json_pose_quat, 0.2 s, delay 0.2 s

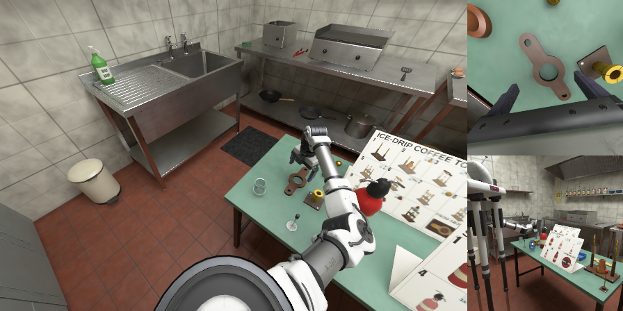R 735 -384 836, 2 -3 -100, -93 -36 -1, 110. Base. Head -7 46. Camera 250 -10 1475, 69 -8 -72, -12 -99 0
{"arm": {"position": [0.735, -0.384, 0.836], "rotation": [0.008, 0.823, -0.568, 0.016], "gripper": 0.110}, "base": [0.000, 0.000, 0.000], "head": [-0.122, 0.799]}

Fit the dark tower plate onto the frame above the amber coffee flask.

{"arm": {"position": [0.734, -0.384, 0.824], "rotation": [0.006, 0.816, -0.579, 0.003]}, "head": [-0.124, 0.798]}
